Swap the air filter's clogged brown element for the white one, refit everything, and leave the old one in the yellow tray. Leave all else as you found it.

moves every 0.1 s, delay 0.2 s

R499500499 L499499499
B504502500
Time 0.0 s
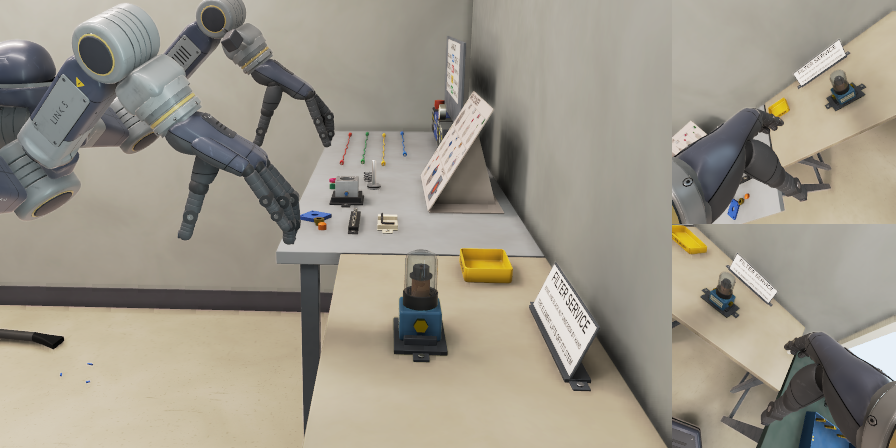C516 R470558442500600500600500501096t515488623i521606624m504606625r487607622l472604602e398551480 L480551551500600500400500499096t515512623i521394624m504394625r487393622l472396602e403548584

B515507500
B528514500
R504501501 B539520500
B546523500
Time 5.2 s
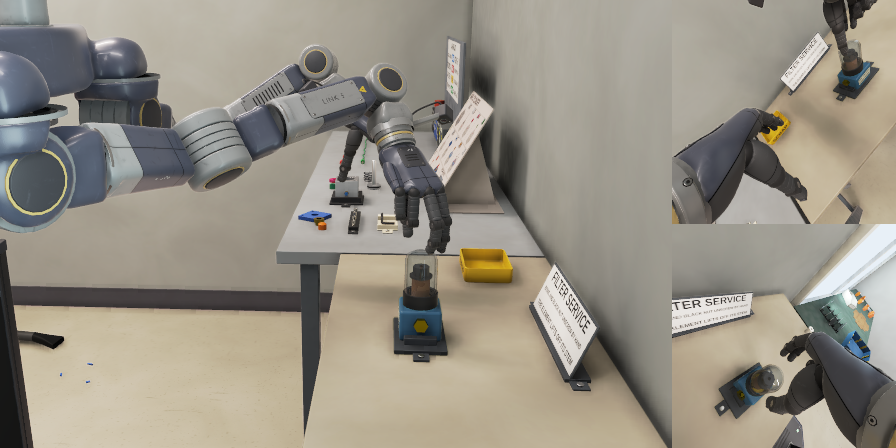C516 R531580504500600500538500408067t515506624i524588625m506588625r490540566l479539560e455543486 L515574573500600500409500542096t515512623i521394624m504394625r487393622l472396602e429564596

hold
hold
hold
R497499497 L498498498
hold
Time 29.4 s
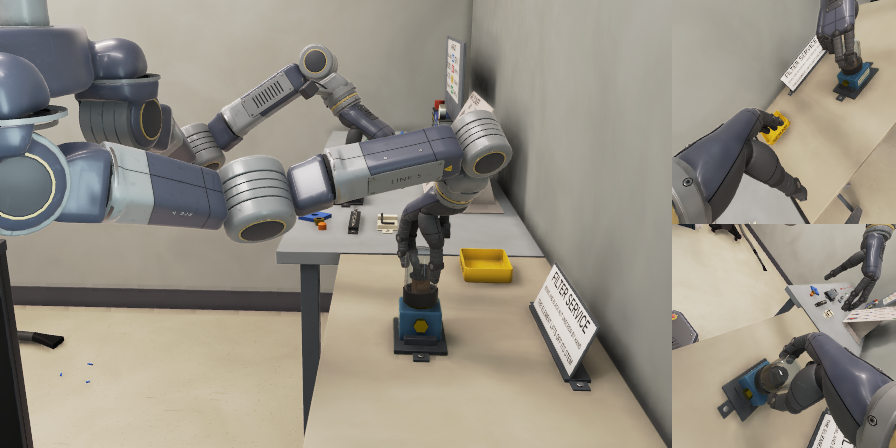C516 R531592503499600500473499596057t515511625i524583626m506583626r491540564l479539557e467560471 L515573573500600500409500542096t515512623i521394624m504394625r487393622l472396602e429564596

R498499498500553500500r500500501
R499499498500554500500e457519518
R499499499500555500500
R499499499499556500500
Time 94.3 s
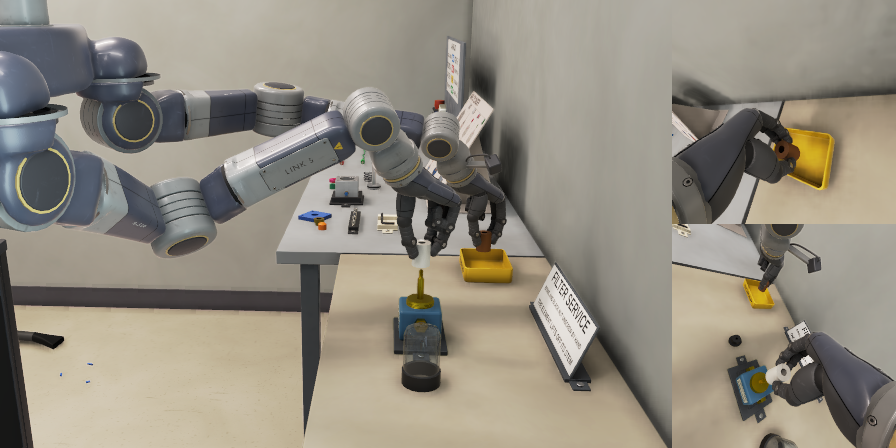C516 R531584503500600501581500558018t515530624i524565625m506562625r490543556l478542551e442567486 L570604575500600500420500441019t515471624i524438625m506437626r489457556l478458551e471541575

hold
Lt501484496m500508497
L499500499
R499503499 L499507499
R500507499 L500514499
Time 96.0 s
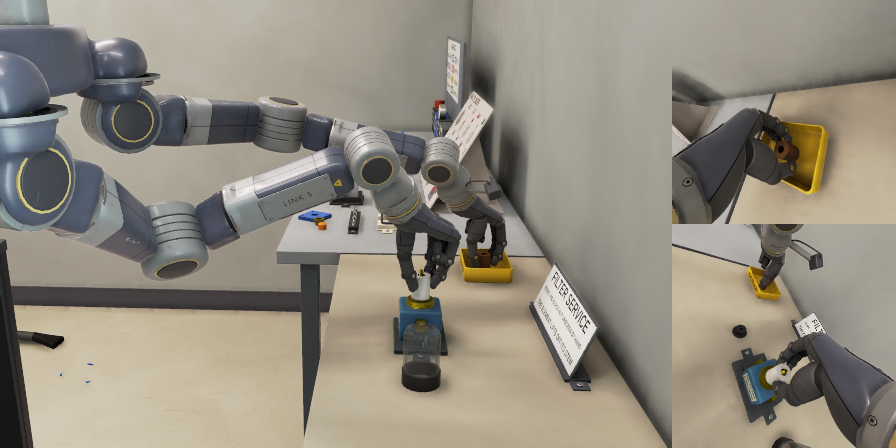C516 R531598502500600501581500558018t515530624i524565625m506562625r490543556l478542551e440575483 L571615575500600500420500441031t514477624i524431625m506430626r490458557l478459552e472548573

R499501499499500500500 Ll500501503
Lt501500500r500500504l500500503
Lr500500502l500500502
R499501498 Lr500500502
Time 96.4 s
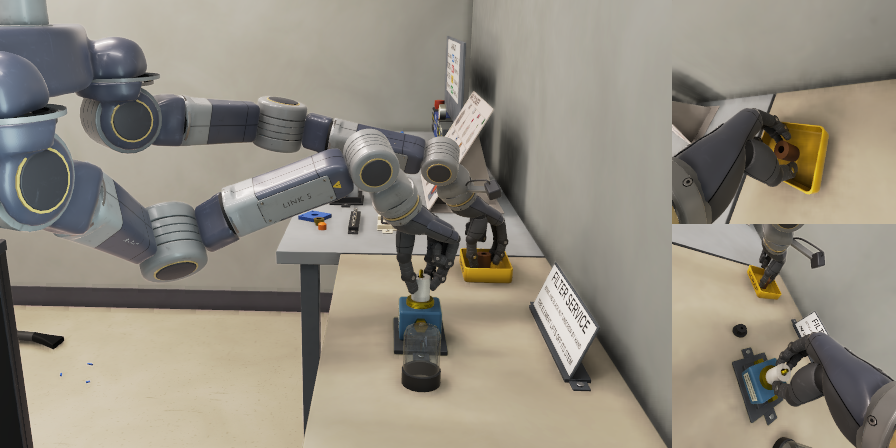C516 R531598502500600500582500558018t515530624i524565625m506562625r490543556l478542551e440575482 L571615575500600500420500441036t515479624i524428625m506427625r490459564l478460557e473548573

Ll501500501
Ll501500501
L498498499r500500501
hold
L499498499l500500501
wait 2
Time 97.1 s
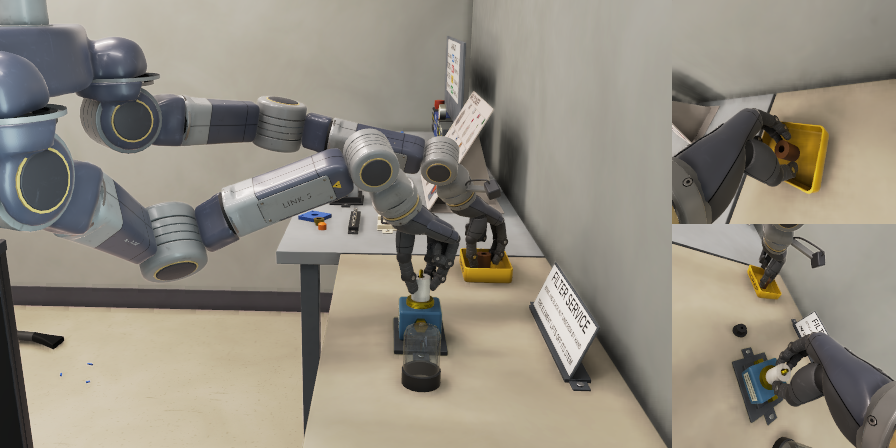C516 R531598502500600500581500558018t515530624i524565625m506562625r490543556l478542551e440575482 L571614575500600500420500441036t515479624i524428625m506427625r490460566l478461560e472547573

R499500498t501508498i499495499m500498499
R499499499t499500500i500499500m500499500
Rt500498500i500501500m500501500
Rt500498500i500503500m500503500
Rt500497500i500504500m500504500
R499498498t500501500i500500499m500500499
R499490499t500493500i500507500m500508500r500498502l500499501e503493504
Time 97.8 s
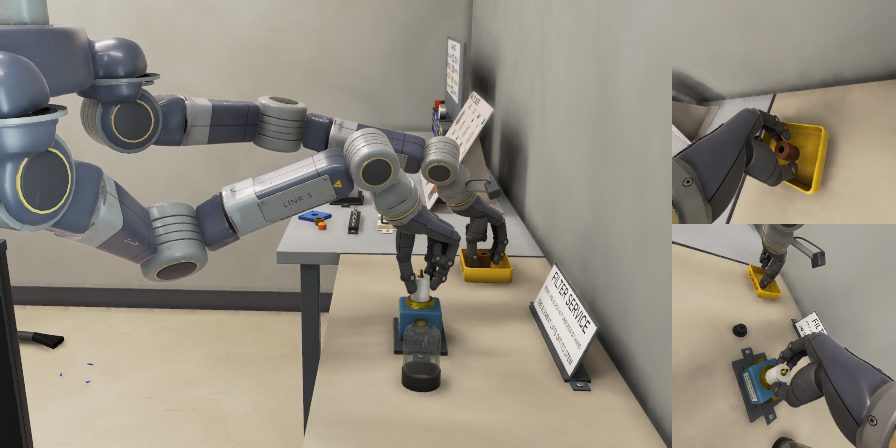C516 R531598502500600500582500558025t515527624i524568626m506565625r490543556l478542551e440575483 L571614575500600500420500441036t515479624i524428625m506427625r490460566l478461560e472547573

R499481500t500491500i500509500m500511501r500499504l501498505e504488506
R498474500t500491500m500510501r500499503l500499504e506485506
R497470497t500497500i499501500m500503500r500499506l500499502 L499497499
R492477484500501500500t500492500i499507500m500508500l501498503 L498491499
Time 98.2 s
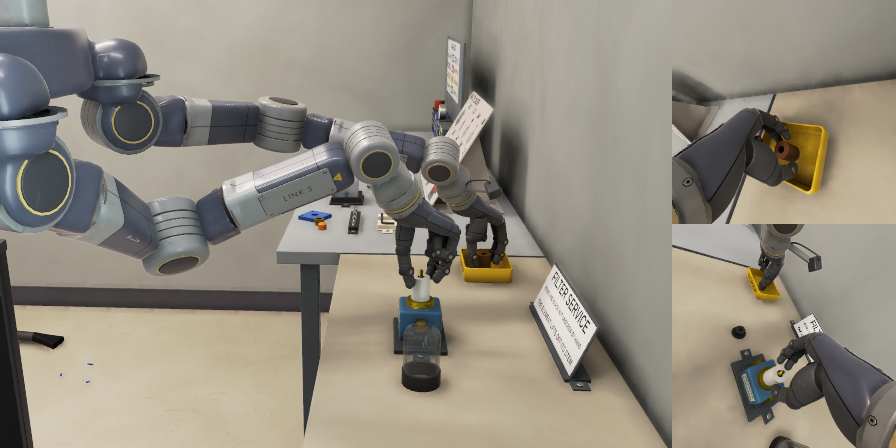C516 R531591503500600500581500558042t515519624i524576625m506575625r490541560l478540555e441571485 L571614575500600500420500441036t515479624i524428625m506427625r490460566l478461560e472548573

R488488468500502500500t500488500i500511500m500512500r500500504 L498482498e501489501
R485497456500503500500r500500502 L497474497
R483502450500504500500r500500502l500500501 L494470494500502500500t500502500i500498500m500499500
R482505448500505500500l500500501e499511494 L485478484500507500500
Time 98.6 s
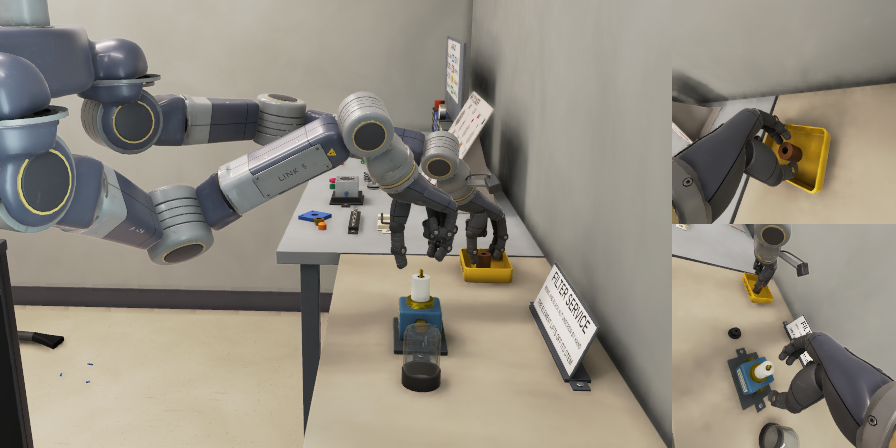C516 R527585491500600500583500556063t515508624i524586626m506586625r490540565l479538558e441571484 L571608575500600500420500441036t515479624i524428625m506427625r490460566l478461560e472543575

R483505448500504500500e501508494 L474488474500512500500t500501500
R483504448500504501500l500501501e505508493 L466496466500515500500
R483504448500505501500e509508491 L463499462500516500500
R483505448500504500500l500501501e511508490 L462501460500517501500
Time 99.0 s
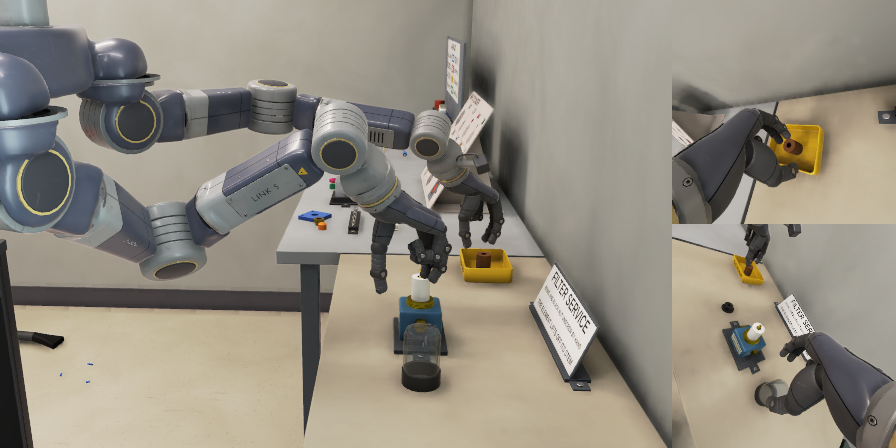C516 R520587472501600500586499551066t515506624i524587625m506587625r490540566l479538559e440576482 L563602567500600500413500451039t515480624i524426625m506426625r490460566l478461560e464539583

R483505448499504500500e513507489 L462500460500518501500
R483504448499504501500e517506487 L462500460500518500500
R483504449500504501500e520504485 L463501461500517500500
R483504451500504500500e521503485 L467507465500515501500
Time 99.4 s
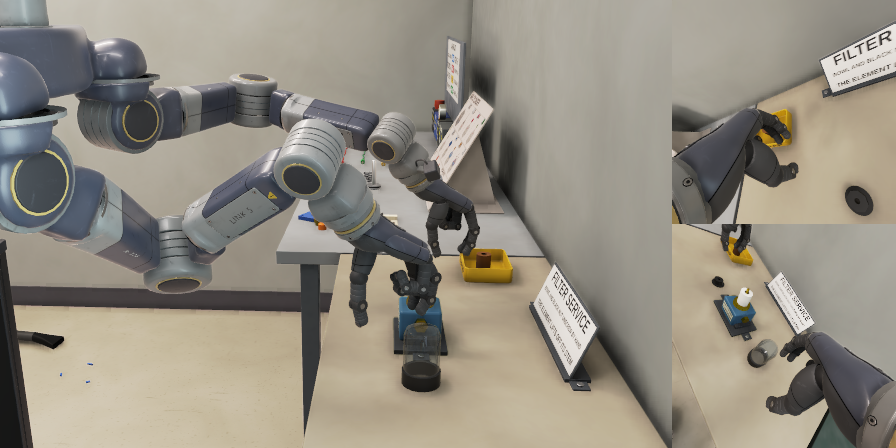C516 R512589447500600500590500544066t515506624i524587625m506588625r490540566l478539560e446579477 L545602548501600500402501478039t515480624i524426625m506426625r490460566l478461560e456538589

R485504456500504500500e520503484 L473513471499513501500
R489503466500503500500e517502486 L483516483499508500500
R492502477500502500500 L492517493
R496501489 L498511497500501500500
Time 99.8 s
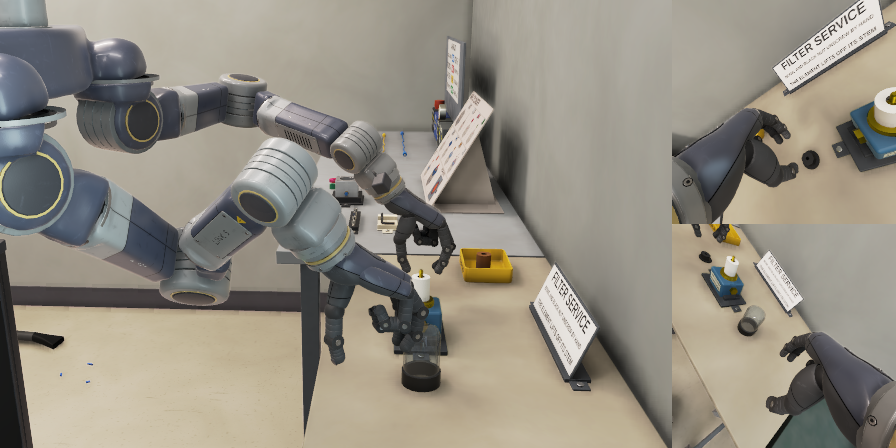C516 R506591428501600501592499539066t515506624i524587625m506588625r490540566l478539560e454580470 L533607536500600500400500497039t515480624i524426625m506426625r490460566l478461560e453540592

hold
R499499499
hold
L499500500
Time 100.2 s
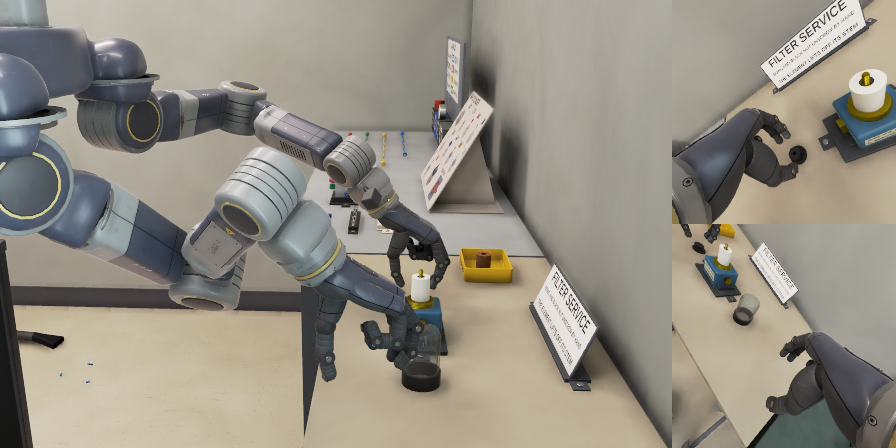C516 R505591426500600501592499539066t515506624i524587625m506588625r490540566l478539560e456581469 L533610536500600500400500498039t515480624i524426625m506426625r490460566l478461560e453542591

L499507500
L499514500t500498500i499502500m500502500e502507498
L499516499t500495500r500500499l501500499e503508497
L499515499t500498500i500502500r501500500l501500500e502508498
L499509499t500495499i500503499m500502499r500500499
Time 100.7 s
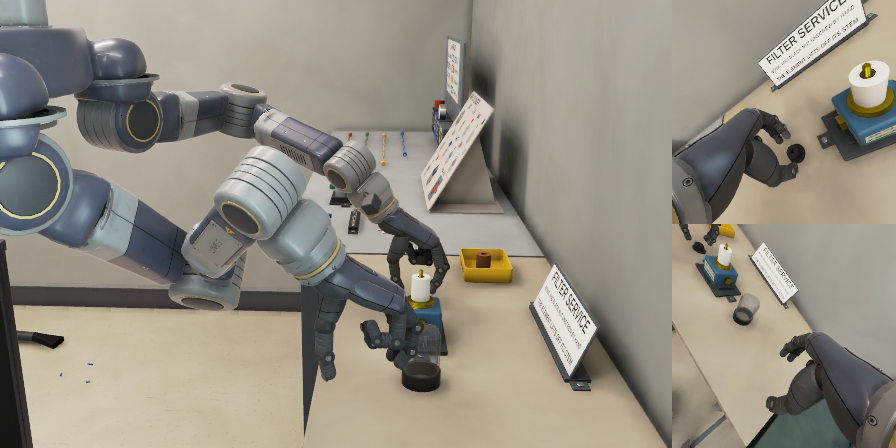C516 R505591426500600501592499538066t515506624i524587625m506588625r490540566l478539560e455580469 L533614536500600500400500497037t515479624i524427625m506427625r490460566l478461560e453545591

Lt500501500i500501500m500501500r500500501
Lr499500500
Lt500498501i500502501m500502501r500500501
Lt500491500i500510500m500510500r501500500
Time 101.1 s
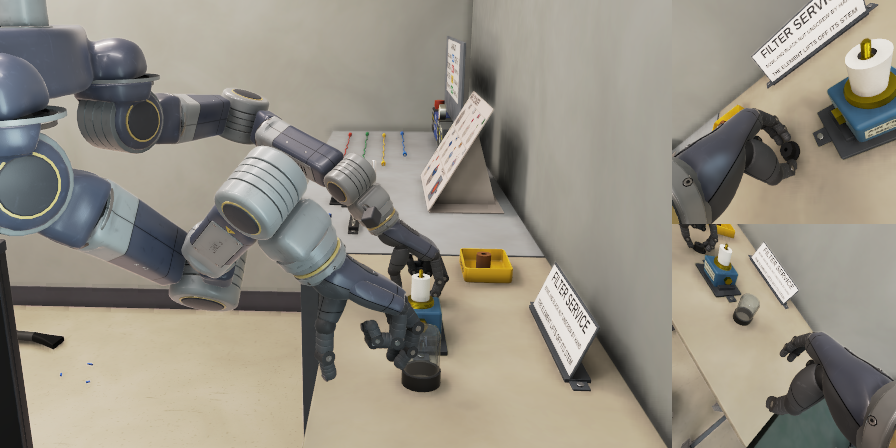C516 R505591426500600501592500538066t515506624i524587625m506588625r490540566l478539560e456581469 L533617536500600500400500497033t515477624i524429625m506429625r490460566l479461560e453546591

Lt500495499i500503499m500502499r500500499
Lt500498500i500503500m500502500r500500499
Li500502500
Lt500493498i500506499m500505499r500500499l500500499
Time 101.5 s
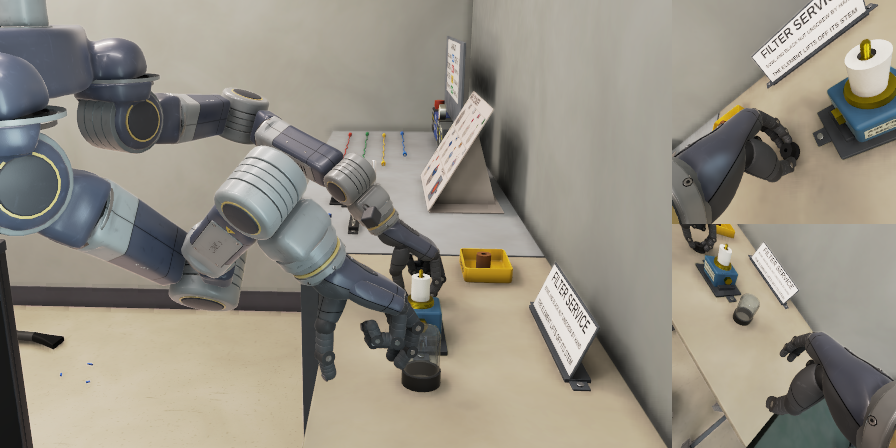C516 R505591426500600501592500538066t515506624i524587625m506588625r490540566l478539560e456581469 L533617536500600500400500497022t515471624i524434625m506434625r490460566l479461560e453546591

Lt501486496i499508498m500508498r500500497l500500497
Lt501486496
Li499506498m500507498r500500497l501500497
Li499507498r500500497
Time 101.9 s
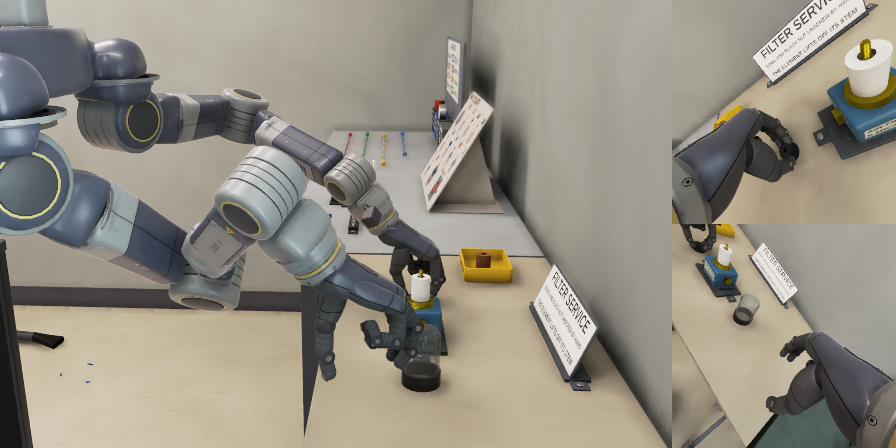C516 R505591426500600501592500538066t515506624i524587625m506588625r490540566l478539560e456581469 L533617536500600500400500497017t515469624i524438625m506436625r490460563l479461557e453546591

Lt501487496r500500497l501499498
Lt501486496m499507497r500500497l500500498
Ll500500498
L499498499m500508497r500499497l500500498
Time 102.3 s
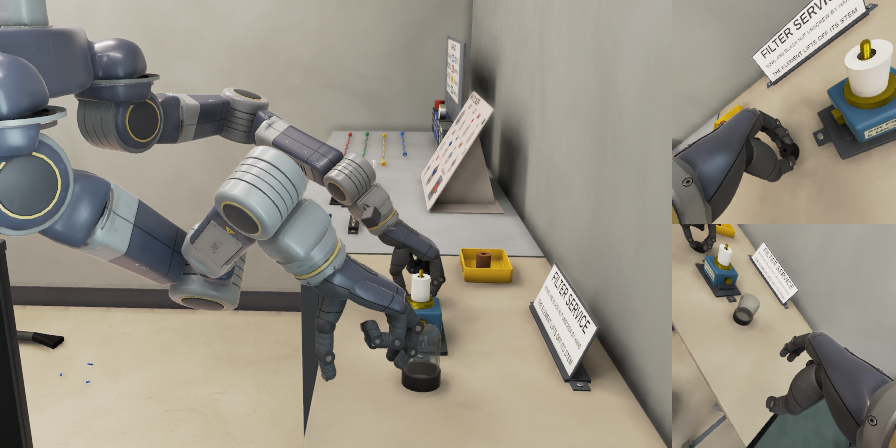C516 R505591426500600501592500538066t515506624i524587625m506588625r490540566l478539560e456581469 L533617536500600500400500497017t515469624i524438625m506436625r490460560l479460554e453546591

L499492499500499500500t501485496l500499498
L499484499500497500500
L499476499500491500500
L499471499500485500500t501485495r499499499l500499499
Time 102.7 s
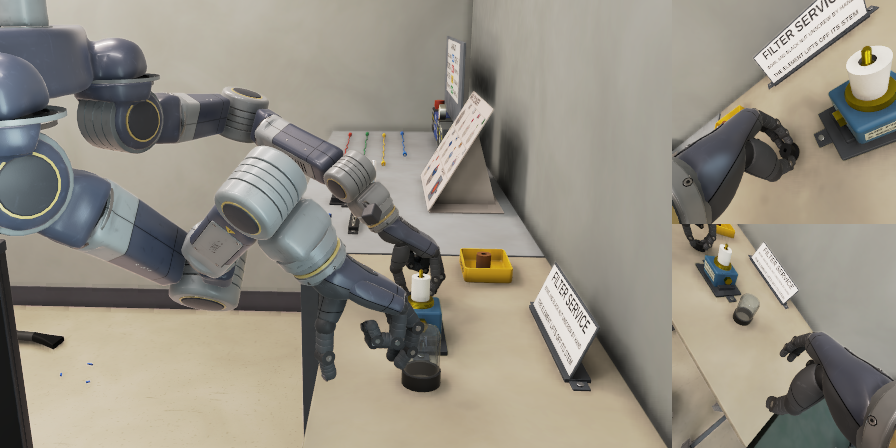C516 R505591426500600501592500538066t515506624i524587625m506588625r490540566l478539560e456581469 L533614536500600500400500495016t515469624i524438625m506436625r491459557l479459552e453545591

L499468499500482500500e512484493
L499467499501481500500e514481492
L499467498500481500500i498507498r500498499e514483490
L499469498500481500500e515485488
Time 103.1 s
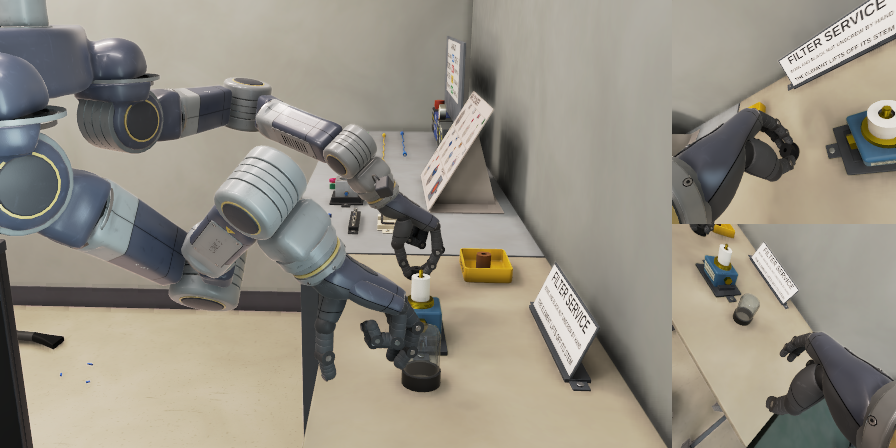C516 R505591426500600500592500538066t515506624i524587625m506588625r490540566l478539560e456581469 L533601536500600500404500471016t515468624i524438625m506436625r490458556l478458551e457538589

L499472496500481501500e516485487
L499474493500482501500
L499479489501482500500
L498485485501481500500
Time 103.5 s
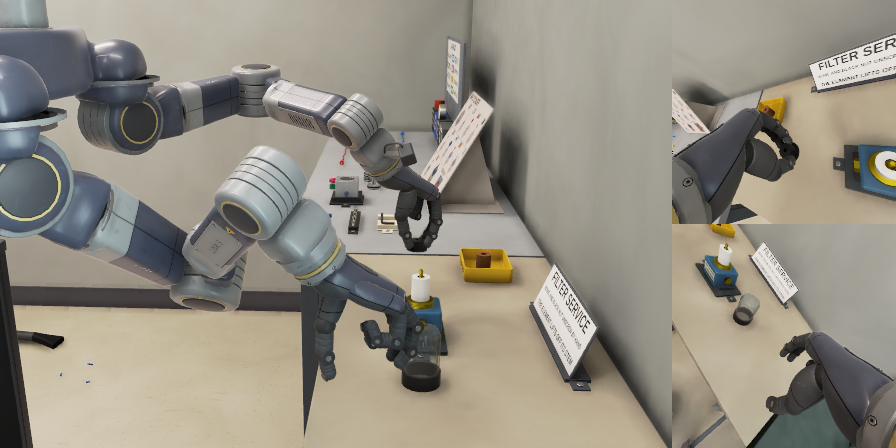C516 R505591426500600501592499538066t515506624i524587625m506588625r490540566l478539560e456581469 L533589535500600499417499445016t515468624i523438625m506436625r490457556l478458551e463532583

L498489480500481500500
L498493476500482500500
L497496474500482500500e524498468
L497499472500481500500e523492464
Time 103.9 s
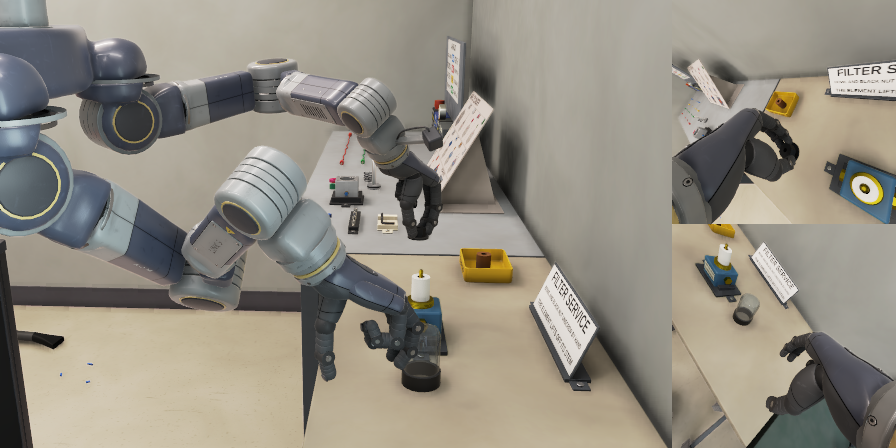C516 R505591425500600500592500538066t515506624i524587625m506588625r490540566l478539560e456581469 L533584525500600500438500422016t515468624i523438625m506436625r490457556l478458551e473530573

L497499472501481500500e520484462
L497499472501481500500e517482461
L497498472500482500500e514483460
L497499473500482500500e511486461
